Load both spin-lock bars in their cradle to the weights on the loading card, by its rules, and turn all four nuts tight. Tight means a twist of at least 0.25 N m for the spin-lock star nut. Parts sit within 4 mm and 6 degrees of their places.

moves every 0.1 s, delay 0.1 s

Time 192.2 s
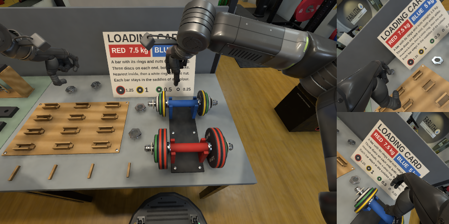C552 R505576351500600500477500597056t515511624i524583626m506583625r490540566l479539560e587539306 L414576347500600500484500401031t516485608i516421608m506457574r490460566l479461559e372561264 E498547

hold
hold
Le497491497
Le495484494
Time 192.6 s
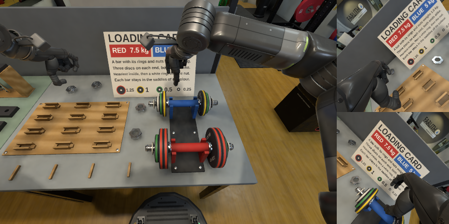C552 R505576351500600500477500597056t515511624i524583626m506583625r490540566l479539560e587539306 L415576347500600500484500401031t516485608i516421608m506457574r490460566l479461559e372560263 E498547

Le495482493
Le496482494
Le497483495
Le497484495
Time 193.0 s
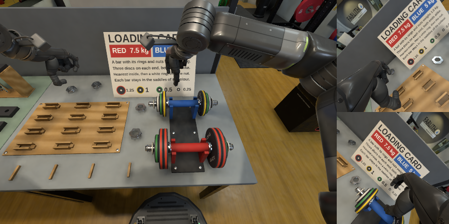C552 R505576351500600500477500597056t515511624i524583626m506583625r490540566l479539560e587539307 L415576347500600500484500401031t516485608i516421608m506457574r490460566l479461559e370553261 E498547

Le497484494
Le498487496
hold
hold
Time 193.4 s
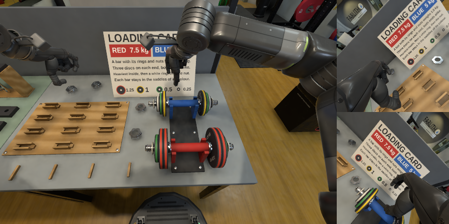C552 R505576350500600500477500597056t515511624i524583626m506583625r490540566l479539560e587539306 L415575347500600500484500401031t516485608i516421608m506457574r490460566l479461559e370547259 E498547

hold
hold
R495501500500501500500t500497500i500503500m500503500 L499500504
R487504501500502500500t500494500i500506500m500506500 L497503511500499500500
R473512502500503500500 L494511523500497500500
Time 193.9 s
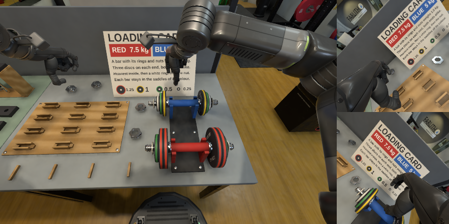C552 R503576351500600500478500598059t515510624i524584626m506584625r490540566l479539560e584539307 L414576348500600500484500401031t516485608i516421608m506457574r490460566l479461559e370548261 E498547

R462520504500505500500 L491519533500496500500e510503520
R453530505500506500500 L488527542500495500500e513504525
R451536506501507500500 L486531547501495500500
R452543504500507500500 L485535548501494501500
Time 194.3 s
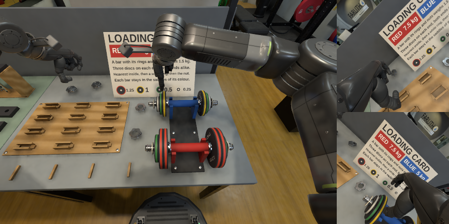C552 R488586353500600499485501599068t515505624i524588626m506588625r490540566l479539560e567544312 L410585362500600499489499401031t516485608i516421608m506457574r490460566l479461559e375550270 E498547

R455543504501507501500e448520503 L486536548501494501500
R461544503501506501500 L486537547501494501500
R469541503501505501500 L487536547501494500500
R481533501500504500500 L488534543501495500500
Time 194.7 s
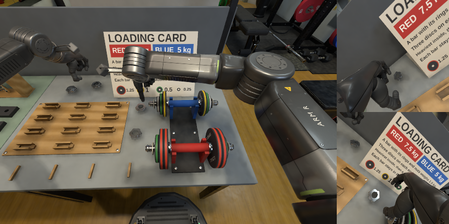C552 R471604355500600500494500600068t515505624i524588626m506588625r490540566l479539560e549553312 L404600382500600499497499400031t516485608i516421608m506457574r490460566l479461559e386556283 E498547

R490521501 L490529538501495501500
R497509500501501500500 L492520527
L496512517501498501500
L498505507
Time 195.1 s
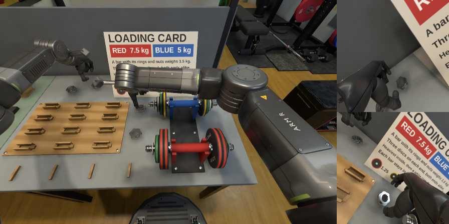C552 R466612355500600500497500600068t515505624i524588626m506588625r490540566l479539560e545557311 L400611395500600499502499400031t516485608i516421608m506457574r490460566l479461559e398559293 E498547

hold
hold
hold
L501498499
hold
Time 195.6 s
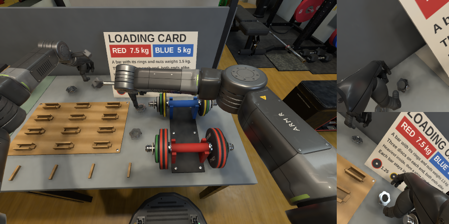C552 R466612355500600500496500600068t515505624i524588626m506588625r490540566l479539560e545557312 L399612397500600500503500400031t516485608i516421608m506457574r490460566l479461559e400560294 E498547

Lt501501503i500497505m500500504
Lt502508512i501488514m499498521
Lt500517515i502478515m499478542
Lt497523511i504477509m500445544
Lt499517504i506490503m501447528
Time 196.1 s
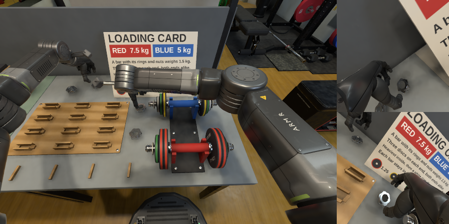C552 R466612355500600500496500600068t515505624i524588626m506588625r490540566l479539560e545557312 L399612397500600500503500400083t515506624i519395624m505422623r490460566l479461559e400560294 E498547

Lt500510500i505497501m501464508
Lt500504499i504500500m501482500
Li502499500
R501500499 L501499498t499496501i501502501m500503500
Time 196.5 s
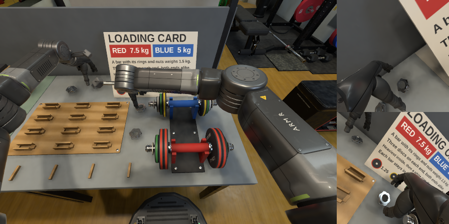C552 R466612355500600500496500600068t515505624i524588626m506588625r490540566l479539560e545557312 L399612397500600500503500400096t515512623i524397625m506395626r490460566l479461559e400560294 E498547

R501506499 L502505499t500491501i500506500m500511499
R502514499500501501500 L502512499t500488501i500511500m500511500
R503524499e500524497 L503523499t500487500i500511500m500511500
R503529500 L502529499501499500500t500495500i500504500m500505500
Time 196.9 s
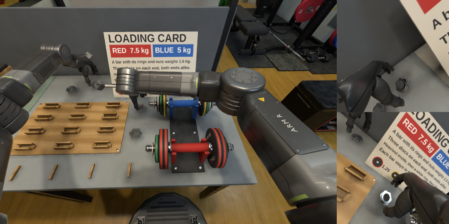C552 R466617355500600500497500600068t515505624i524588626m506588625r490540566l479539560e545561311 L400617397500600500503500400077t515499624i524407625m506407625r490460566l479461559e401562295 E498547

R502526499 L503525499t500495500i500504500m500504500
R501515499t500505500i500498500m500497500 L502515499t500494500i500504500m500502500
R501507498t500507500i500495500m500495500 L501505498500500500500t500498500i500501500m500502500
Rm500495500 L501502498t500495500i500504500m500505500
